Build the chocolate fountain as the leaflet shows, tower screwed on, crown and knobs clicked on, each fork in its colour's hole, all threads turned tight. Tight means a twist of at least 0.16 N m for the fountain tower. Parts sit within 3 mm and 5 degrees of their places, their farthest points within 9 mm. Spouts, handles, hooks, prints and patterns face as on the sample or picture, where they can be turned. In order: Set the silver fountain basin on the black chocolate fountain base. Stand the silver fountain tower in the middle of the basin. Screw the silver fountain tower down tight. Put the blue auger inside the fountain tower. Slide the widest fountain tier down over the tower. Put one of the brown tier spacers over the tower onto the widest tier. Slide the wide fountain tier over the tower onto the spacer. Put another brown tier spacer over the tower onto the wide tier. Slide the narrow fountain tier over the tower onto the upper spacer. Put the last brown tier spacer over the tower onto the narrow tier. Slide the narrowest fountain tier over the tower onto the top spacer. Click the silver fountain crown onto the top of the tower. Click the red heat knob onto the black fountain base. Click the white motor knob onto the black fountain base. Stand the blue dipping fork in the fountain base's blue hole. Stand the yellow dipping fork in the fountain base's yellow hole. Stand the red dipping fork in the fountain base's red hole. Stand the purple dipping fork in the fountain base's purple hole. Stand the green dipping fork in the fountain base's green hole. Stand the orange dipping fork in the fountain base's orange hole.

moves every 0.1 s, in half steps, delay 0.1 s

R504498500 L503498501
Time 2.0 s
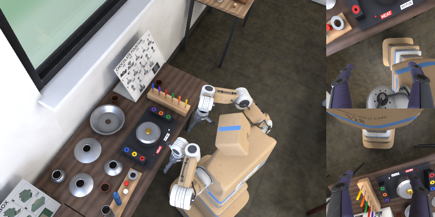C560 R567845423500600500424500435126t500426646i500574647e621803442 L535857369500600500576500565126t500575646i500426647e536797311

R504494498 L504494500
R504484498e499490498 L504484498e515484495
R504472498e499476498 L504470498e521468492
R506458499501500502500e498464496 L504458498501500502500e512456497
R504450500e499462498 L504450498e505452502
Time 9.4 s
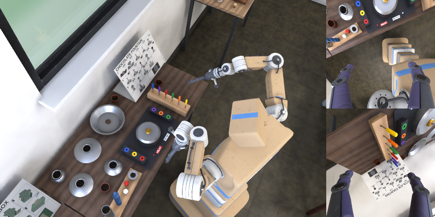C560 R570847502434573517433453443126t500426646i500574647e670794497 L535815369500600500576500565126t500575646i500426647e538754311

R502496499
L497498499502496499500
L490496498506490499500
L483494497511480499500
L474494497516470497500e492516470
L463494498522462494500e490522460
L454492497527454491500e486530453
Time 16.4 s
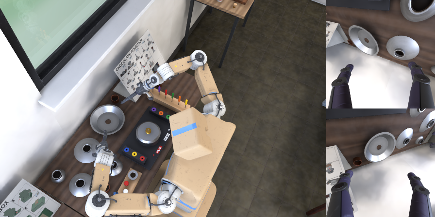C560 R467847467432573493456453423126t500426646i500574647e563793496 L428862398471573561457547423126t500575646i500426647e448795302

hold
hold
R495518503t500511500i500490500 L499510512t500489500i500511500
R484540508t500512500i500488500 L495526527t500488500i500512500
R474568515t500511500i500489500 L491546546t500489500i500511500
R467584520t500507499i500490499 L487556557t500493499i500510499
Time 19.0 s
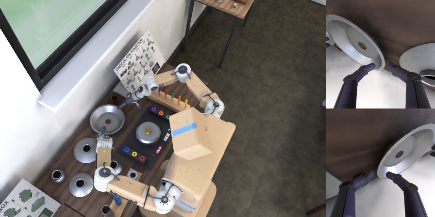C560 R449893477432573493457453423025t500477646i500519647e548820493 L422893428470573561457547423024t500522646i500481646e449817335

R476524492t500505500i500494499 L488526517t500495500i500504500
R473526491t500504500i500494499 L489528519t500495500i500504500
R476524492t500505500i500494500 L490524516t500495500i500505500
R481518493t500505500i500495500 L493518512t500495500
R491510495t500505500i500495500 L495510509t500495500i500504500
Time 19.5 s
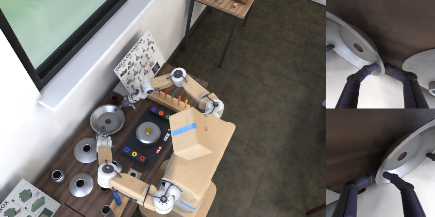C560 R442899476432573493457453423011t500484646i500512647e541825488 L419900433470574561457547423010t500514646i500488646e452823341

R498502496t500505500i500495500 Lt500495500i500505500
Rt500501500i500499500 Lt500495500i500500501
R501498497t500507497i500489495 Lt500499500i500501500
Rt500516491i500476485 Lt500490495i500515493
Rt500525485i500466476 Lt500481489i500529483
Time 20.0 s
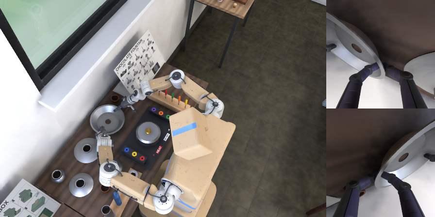C560 R441901476432573493457453423001t500489646i500507646e540827487 L418901434470573561457547423003t500509647i500490647e453824343

Lt500475484i500537474
Ri500468478 Lt500476485i500535476
Lt500476485
Li500535477
R502492499 L501494497
R502480499 L503482496
R504464500 L505464496
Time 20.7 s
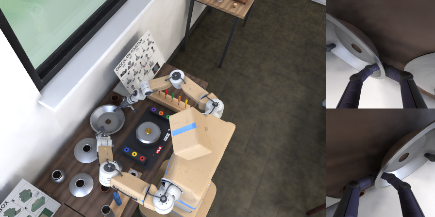C560 R441901475432573493457453423000t500490645i500505645e540827487 L418901434470573561457547423000t500507645i500493646e453825343

R513438498e507460510 L512438497e497454495
R523418498e519444517 L522418496
R543410497 L540410496500500500500
R559412498 L558412496
R568418498 L567420497
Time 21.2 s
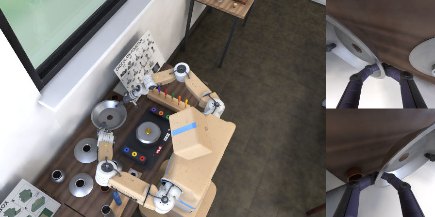C560 R447884475432573493457453423000t500490645i500505645e545816492 L424884434470573561457547423000t500507645i500493646e451812340

R568420498 L567422497
R564430498 L560430496
R553440499 L551442495
R537456498 L536458496
R523472498 L522474496
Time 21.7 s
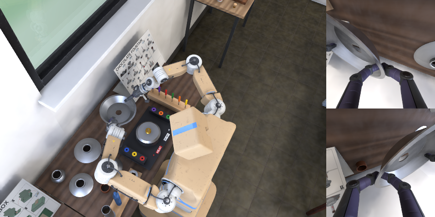C560 R462866475432573493458453423000t500490645i500505645e560806499 L439867434470573562457547423000t500507645i500492646e452800338

hold
L505496496
R502496499
hold
hold
L500496496 B497500500
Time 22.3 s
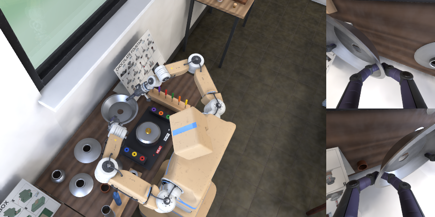C560 R464865475432573493457453423000t500490645i500505645e562805499 L441865434470573561457547423000t500507645i500492646e453798338

B487500500
B472499500
B458499501
B447499501
B440499501
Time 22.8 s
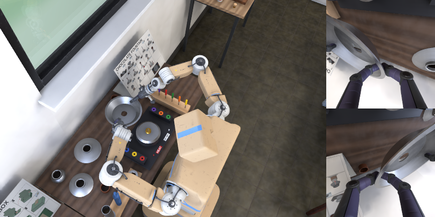C560 R472865470432573493458453423000t500490645i500505645e572804495 L449865429470573561457547423000t500507645i500492646e462798333

B437499500
B438499500
B443499500
B452499501
B465499501
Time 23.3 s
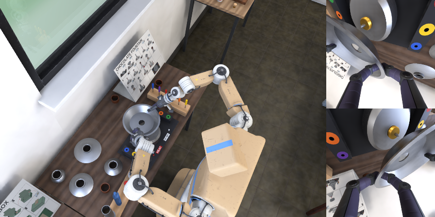C560 R500864455432573493458453423000t500490645i500505645e598805480 L477864414470573561457547423000t500507645i500492646e489798319

B480499500
hold
hold
hold
hold
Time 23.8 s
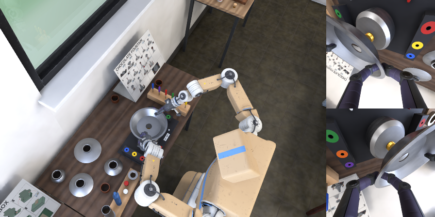C560 R508865451432573492458453423000t500490645i500505645e606805475 L485865410470573561457547423000t500507645i500492646e498799314

hold
hold
hold
hold
R501496497 L501496497
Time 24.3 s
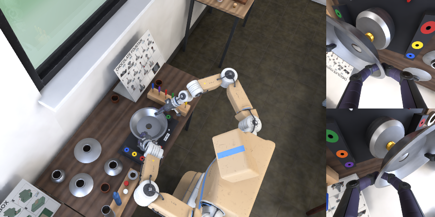C560 R508865451432573492458453423000t500490645i500505645e607805475 L485865409470573561457547423000t500507645i500492646e498798314

hold
hold
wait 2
R503508496 L501510497
R502522499 L501524497
R503540501 L502540499
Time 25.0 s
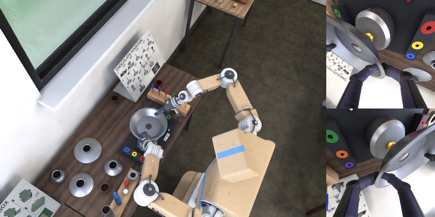C560 R508865451432573493458453423000t500490645i500505645e607805475 L485865410470573561457547423000t500507645i500493646e498799314

R501548502 L501548502
R503550501 L502550499
R502540499 L501540497
R501530497 L503530496
R501524497 L503524496
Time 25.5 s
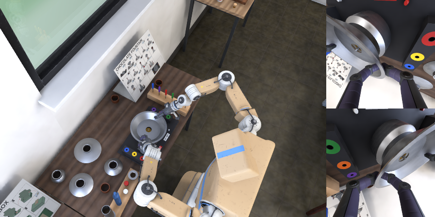C560 R508878451432573493458453423000t500490645i500505645e606812476 L485878410470573561457547423000t500507645i500493646e497807316

R503518496t500524486i500469479 L503518496
R504512498 L503514496
R504504498
hold
hold
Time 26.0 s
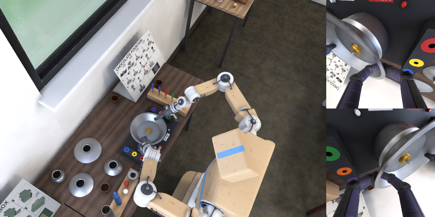C560 R508883451432573493458453423000t500491645i500505645e606815476 L485882410470573561457547423000t500507645i500493646e496810316

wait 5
R502496499t500513494i500483491 Lt500487494i500519491
Rt500501500i500499500 Lt500499500i500501500
Rt500498500i500502500 Lt500502500i500498500
Rt500496500i500504500 Lt500504499i500496499
Rt500496499 Lt500510499i500490500
Lt500524499i500478500
Rt500500501i500504500 Lt500529500i500471501
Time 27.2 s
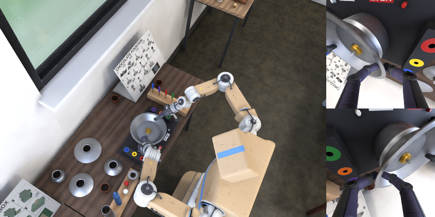C560 R508882452432573493458453423007t500486645i500509645e606815476 L485882410470573561457547423014t500516645i500485646e496810316

Rt500500501i500505501 Lt500521500
hold
Rt500499500i500503501
hold
Rt500499500
R505490497i500501500 L503492492
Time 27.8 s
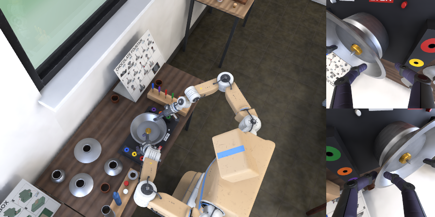C560 R508882452432573493458453423013t500485646i500514646e606815476 L485882410470573561457547423066t500542646i500460647e496810316

R515482499 L507482483e498484492
R532464502504496500500e523474507 L514468464
R547442506511490499500 L522456440497504504500
R559426512520484499500 L527454418494506505500
R561424517528480498500 L526472401490506507500
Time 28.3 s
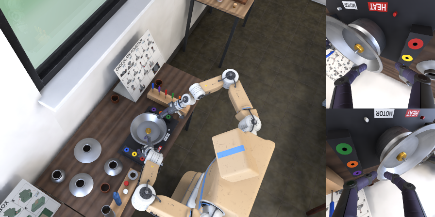C560 R515874453432573493461457419014t500484646i500515646e611810477 L489876401470573561455546423066t500542646i500459647e495804311

R560420522531476496500 L521484390488506508500
R558422523531476496500 L515490388488506508500
R559420525531476496500 L510492387488506508500e496476422
R559422525530476497500 L506492388488506508500e500476418
R556424524530478497500 L503492386488506508500
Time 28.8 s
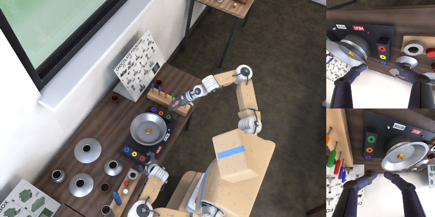C560 R529857458434575499477479405014t500484646i500515646e626801478 L492872377467576557449536422066t500542646i500459647e492797293

R550434521527480496500 L497492388488506508500
R536448516521484497500 L490494387488506508500
R525466510513490498500 L483494386488508508500
R512480503508496498500 L478494389488506508500
R506490499504498498500 L472492391488506508500e547522376
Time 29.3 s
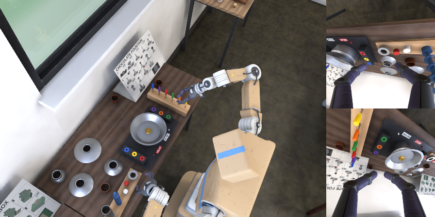C560 R541842464435576504492499400014t500484646i500515646e636796477 L490871345465578551441524423066t500542646i500459647e495797265

L465492395489506510500e559522383
L459492396489506510500e568532388
R502498499 L454492400488506508500
L446492406490506507500
L440492411490506507500
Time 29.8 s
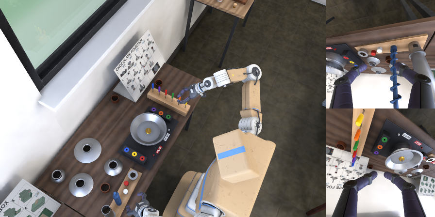C560 R541841464436577505493500400014t500484646i500515646e636796477 L479869319462580547435513425066t500542646i500459647e510806235

L433492412489506510500
L433490421489506510500
L440492436491504509500
L452492452492502506500
L470494470494502505500
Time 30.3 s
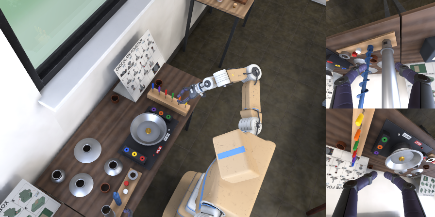C560 R541841464436577505493500400014t500484646i500515646e636796477 L462868299459580543431503428066t500542646i500459647e521815225

L484494485
L495496494
hold
hold
hold
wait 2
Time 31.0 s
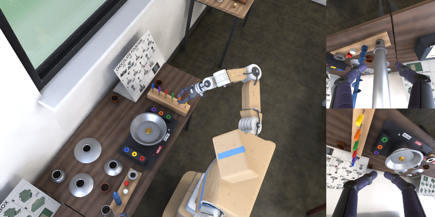C560 R541841464436577505493500400014t500484646i500515646e636796477 L459867296458581541430500428066t500542646i500459647e521816225

hold
L502496504
hold
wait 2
L496500506t500495500i500505500
L488502512
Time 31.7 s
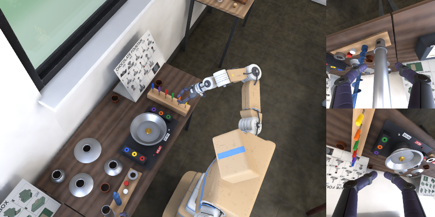C560 R541841464436577505493500400014t500484646i500515646e636796477 L459867296458581541430500428066t500542646i500459647e521815225

L479506521t500495500i500505500
L473508526t500495500i500505500
L472508529t500495500i500505500
L474508528t500496500i500505500
L479504521t500496500i500505500
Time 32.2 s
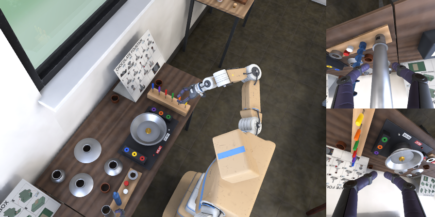C560 R541841464436577505493500400014t500484646i500515646e636796477 L454869301458581541430500428053t500535646i500465647e515811230

L488500512t500496500i500505500
Lt500496500i500505500
Lt500496500i500505500
Lt500496499i500507498
Lt500485496i500522493
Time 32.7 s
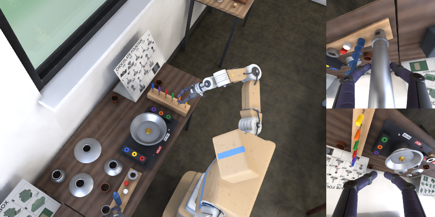C560 R541841464436577505493500400014t500484646i500515646e636796477 L450871305458581541430500428041t500529646i500471647e512810233

Lt500476491i500535484
Lt500473489i500538482
L502488499t500473489i500539482
L502476499
L501460502e498480505
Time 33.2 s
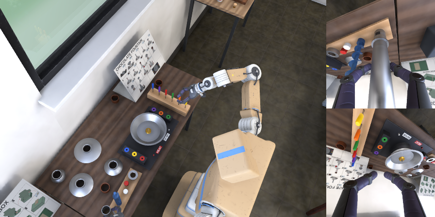C560 R541841464436577505493500400014t500484646i500515646e636796477 L449870305458581541430500428037t500527645i500473646e512810233

L504450500
L511426499500506500500
L519408498500514500500
L537398498500520500500
L556400502500524500500
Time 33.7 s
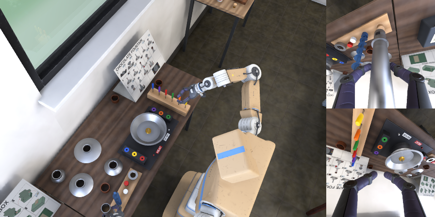C560 R541841464436577505493500400014t500484646i500515646e636796477 L452854305460581544426500433037t500527645i500473646e513805233

L566404513500526500500
L568410525500526500500
L571422541498526501500
L576438557498528501500e496456520
L579466568499528498500e494462520
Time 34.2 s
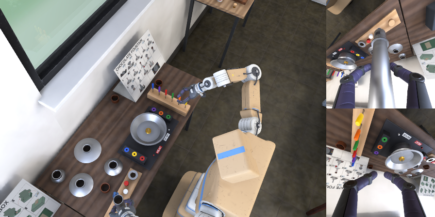C560 R541841464436577505493500400014t500484646i500515646e636796477 L467834309469580551414500449037t500527645i500473646e514798233

L581486576501526497500e491470522
L578498580502526499500e487472528
L577502583502526499500e483470535
L576502585502526499500e481466543
L575500586502526499500
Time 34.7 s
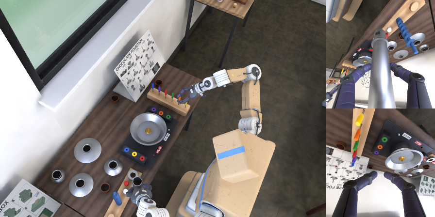C560 R541841464436577505493500400014t500484646i500515646e636796477 L488831331483581556404499471037t500527645i500473646e512790239

L574500589502528499500
L569502589502526499500
L570502591502526499500
L568500591502526499500e479466586
L568500591502526499500e485466594
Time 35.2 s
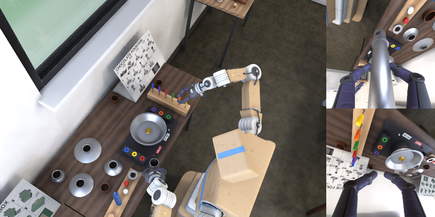C560 R541842464436577505493500400014t500484646i500515646e636796477 L505832351494581558400499491037t500527645i500473646e506781255

L567500594502526499500e487472597
L567500594502526499500e488480601
L565500593502526499500e494486603
L562500592502526499500e498492603
L562500592502526499500e504496605
